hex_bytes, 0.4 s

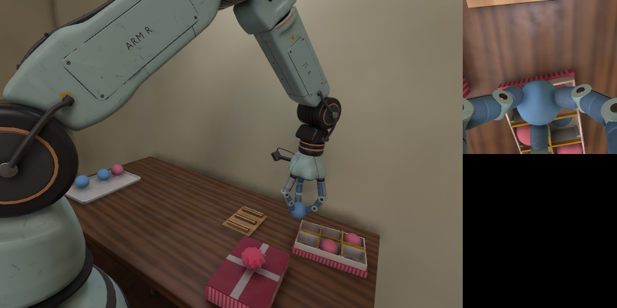R 207 330 578, -1 100 1, 92 1 39, 33, tips 0 -26 146, 21 12 146, -21 12 146. Base. Camera 435, 2 33 94, 100 -7 0

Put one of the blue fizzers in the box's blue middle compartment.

5B2B2A8517FE7EA863DE7800800800800800800800800800800800800
